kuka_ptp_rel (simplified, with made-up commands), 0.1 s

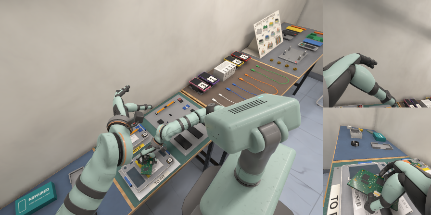R joints 55 34 -61 100 76 -52 55, 434 56 54, -32 42 -85, 79 61 0, 32, tips 13 10 92, 13 70 92, 5 37 53. L joints 91 75 -31 127 -116 58 -86, 392 46 563, 7 -93 -37, -97 2 -24, 81, tips 13 10 103, 18 -89 104, 3 -89 105. Torso joints 264. Base. Camera 58 286 942, 48 -49 -73, -76 -64 -7

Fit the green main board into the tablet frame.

R: PTP_REL {A1 1.80, A2 -1.87, A3 -0.47, A4 -3.94, A5 6.62, A6 -0.61, A7 -7.69}
R: GRIP(16.6)
